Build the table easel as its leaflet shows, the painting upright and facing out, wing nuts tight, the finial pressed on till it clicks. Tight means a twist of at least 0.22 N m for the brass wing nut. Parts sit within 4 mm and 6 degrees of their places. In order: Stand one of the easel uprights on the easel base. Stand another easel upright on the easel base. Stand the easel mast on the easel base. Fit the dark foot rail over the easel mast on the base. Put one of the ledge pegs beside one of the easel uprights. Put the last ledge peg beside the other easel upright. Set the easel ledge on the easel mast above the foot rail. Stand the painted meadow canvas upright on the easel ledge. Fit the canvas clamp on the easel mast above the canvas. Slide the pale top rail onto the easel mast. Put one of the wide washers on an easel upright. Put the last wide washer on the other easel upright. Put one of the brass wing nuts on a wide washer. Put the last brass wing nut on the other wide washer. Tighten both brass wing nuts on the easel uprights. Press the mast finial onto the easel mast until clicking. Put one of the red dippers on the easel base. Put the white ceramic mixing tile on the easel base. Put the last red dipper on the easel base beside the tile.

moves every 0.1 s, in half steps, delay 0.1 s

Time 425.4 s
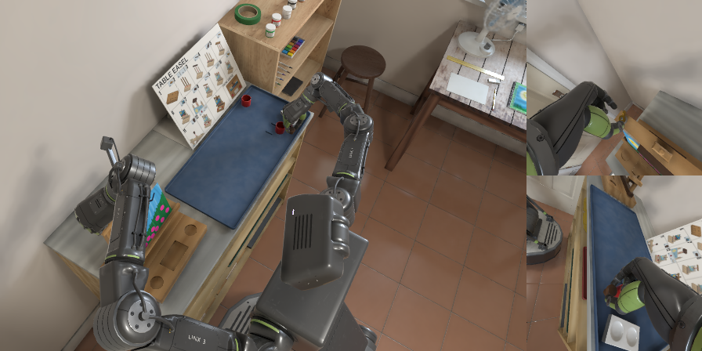C557 R555802502500600500414500449010t515529624i515564625m507544568r490540560l479540555e597738449 L417725357488598517582500558016t515474625i515432626m506456574r490459566l479461560e456683287

R501484496
R502492498m500500497r500501498l500501498
R500496498
Rm500501498r500501499l500501498
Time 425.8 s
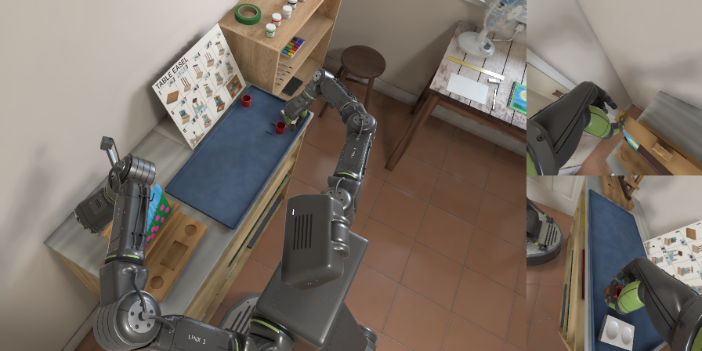C557 R555800502500600500414500449010t515529624i515564625m507544565r490541557l478541552e597738449 L417725357488598517582500558016t515474625i515432626m506456574r490459566l479461560e455683287

hold
hold
R480484485r499501499l500501500 L489498475
R456468473500498500500 L474498453
R439454464 L463498434
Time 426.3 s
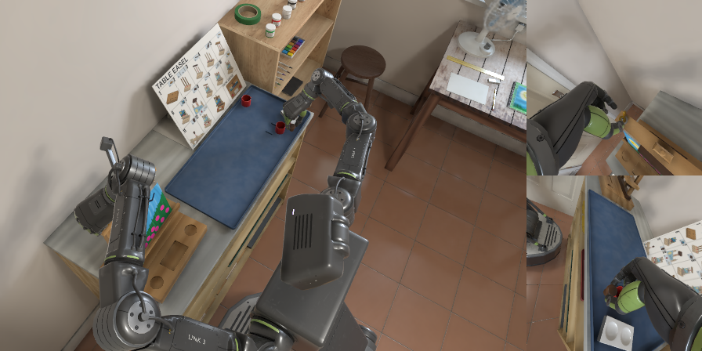C557 R551798501500600500414500449010t515529624i515564625m507545563r490542556l478542551e598737449 L416724354488598517581500558016t515474625i515432626m506456574r490459566l479461560e454684283

R432450459500498500500 L458498425
R428448455498498502500 L457498421e496510438
R423446452498496502500 L458496425e498510442
R425446449 L465496434e497512450
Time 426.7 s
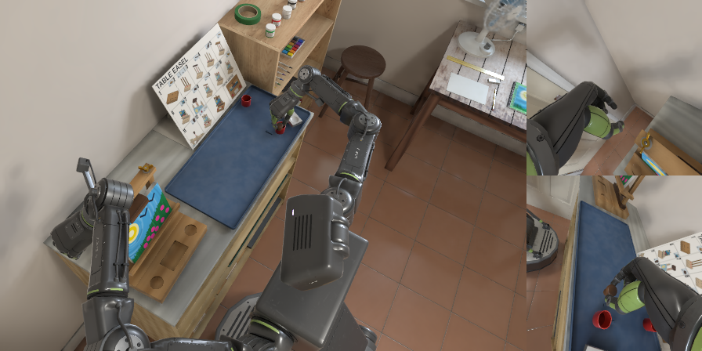C557 R536788492500600499415500447010t515529624i515564625m507545563r489542556l478542551e598736449 L406725338488598517582500558016t515474625i515432626m506456574r490459566l479461560e453686269

R427446451498498502500 L471498445e499512460
R427446449498498502500 L479498460
R428446447 L488498473
R430446445498498500500e469490510 L494498487e499502494
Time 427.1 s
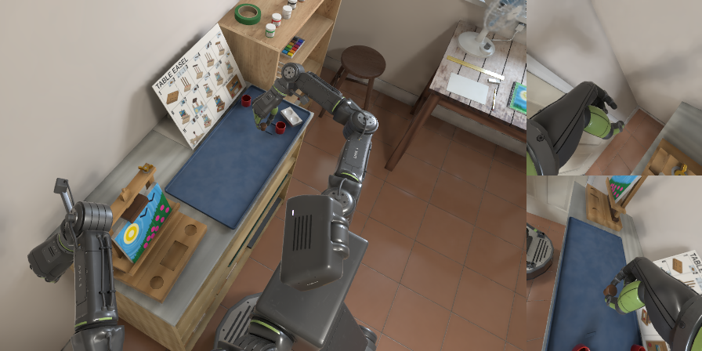C557 R519776481499600499416499446010t515529624i515564625m507545563r489542556l478542551e594735450 L401724328488598517582500558016t515474625i515432626m506456574r490459566l479461560e453689262

R430444443 L499498494
R430446443500498502500
R432448440
R433446438
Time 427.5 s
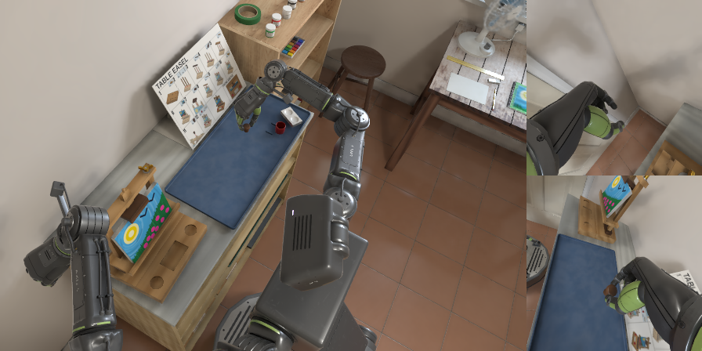C557 R504765468499600498417498444010t515529624i515564625m507545563r489542556l478542551e585733453 L400724327488598517582500558016t515474625i515432626m506456574r490459566l479461560e453689262

R433448438498498500500
R431448436
R433448436e440478506
R435448434e444470501
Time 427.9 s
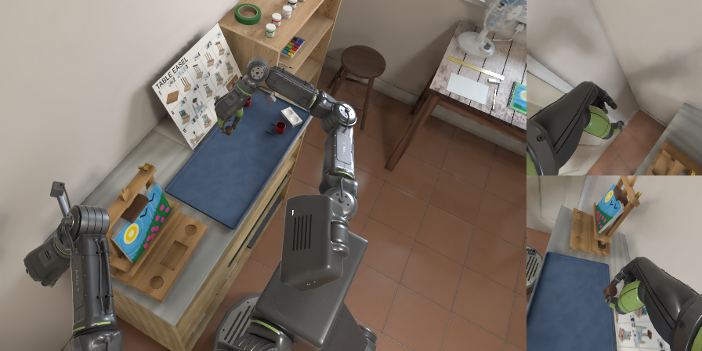C557 R489754455499600497417498444010t515529624i515564625m507545563r489542556l478542551e573730454 L400724327488598517581500558016t515474625i515432626m506456574r490459566l479461560e453688262

R435450434e437470498
R437452432502498500500e429476495
R437448432
R439452431
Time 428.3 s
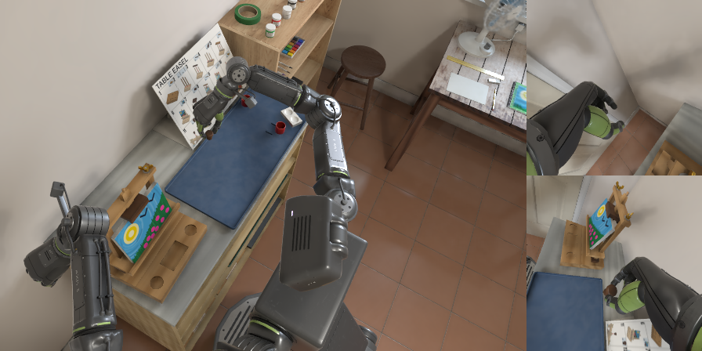C557 R474743440500600498418499443010t515529624i515564625m507545563r489542556l478542551e558724453 L400724327488598517582500558016t515474625i515432626m506456574r490459566l479461560e453689262

R439454431
R438456429500500502500
R438456429e430462473
R438456429
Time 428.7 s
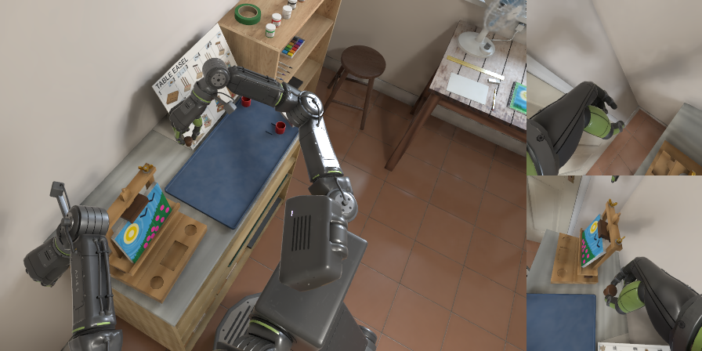C557 R460733425499600498418498443010t515529624i515564625m507545563r489542556l478542551e543717448 L400724327488598517581500558016t515474625i515432626m506456574r490459566l479461560e453689262

R438456427502500502500
R440460425
R440460425
R440462425
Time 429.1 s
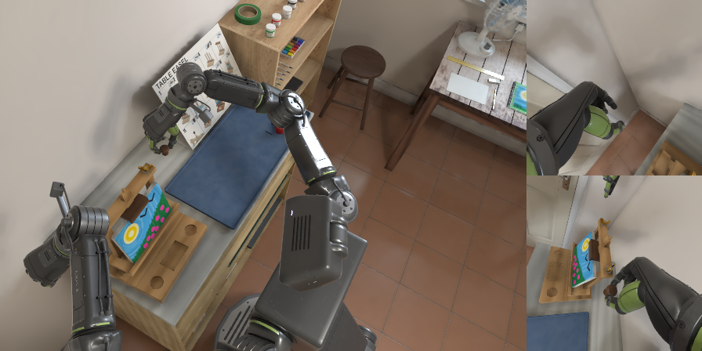C557 R446724409499600499418499443010t515529624i515564625m507545563r489542556l478542551e528709438 L400724326488598517581500558016t515474625i515432626m506456574r490459566l479461560e453689262

R440464425502502502500e433460434
R442468425
R444470425502500502500
R444476429502500502500
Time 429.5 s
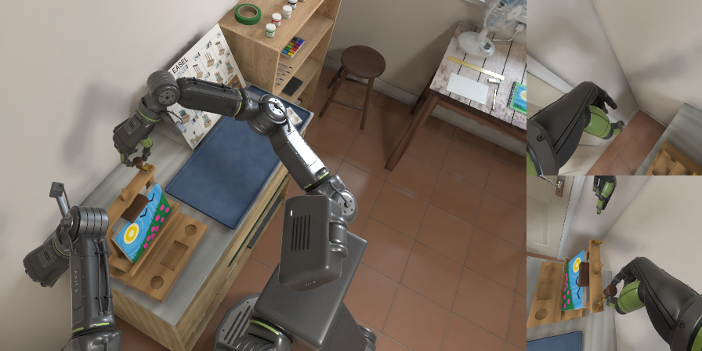C557 R432717392499600500418499443010t515529624i515564625m507545563r489542556l478542551e514702422 L400724326488598517581500558016t515474625i515432626m506456574r490459566l479461560e453688262

R451486438
R470504460
R489520481
R500524498
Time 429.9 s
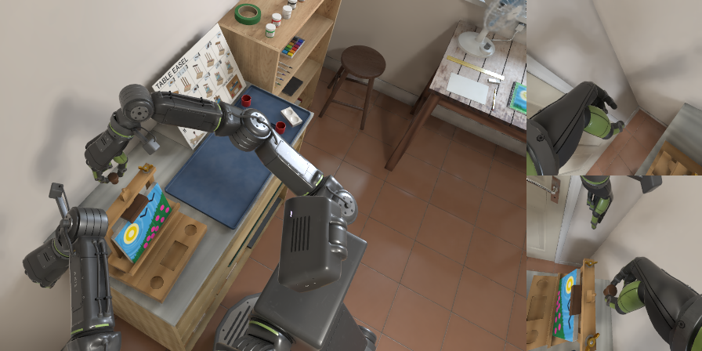C557 R423716380499600501418500443010t515529624i515564625m507545563r489542556l478542551e507701412 L400725326488598517581500558016t515474625i515432626m506456574r490459566l479461560e453688262

R504518503500500502500
R504510501
hold
hold
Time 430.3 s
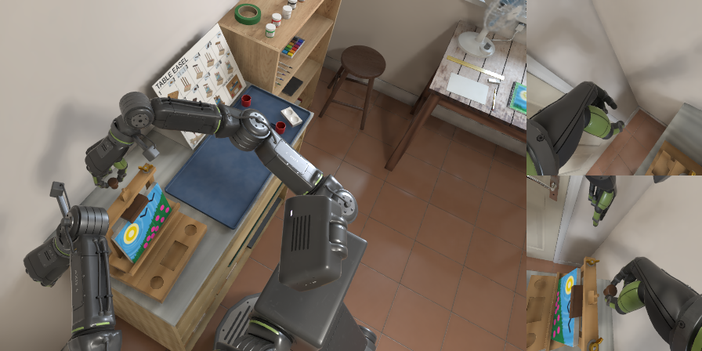C557 R422720380498600501418499443010t515529624i515564625m507545563r489542556l478542551e507703414 L400724327488598517582500558016t515474625i515432626m506456574r490459566l479461560e453688262

hold
hold
hold
hold
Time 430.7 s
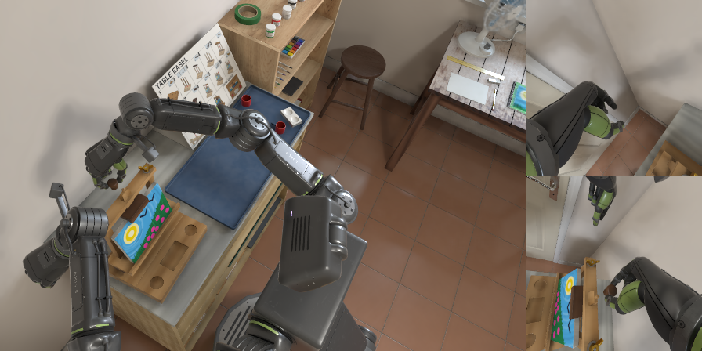C557 R422720380498600501418499443010t515529624i515564625m507545563r489542556l478542551e507703414 L400724326488598517582500558016t515474625i515432626m506456574r490459566l479461560e453688262

hold
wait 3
R506498503
Re504494499
R506498503 L504496503
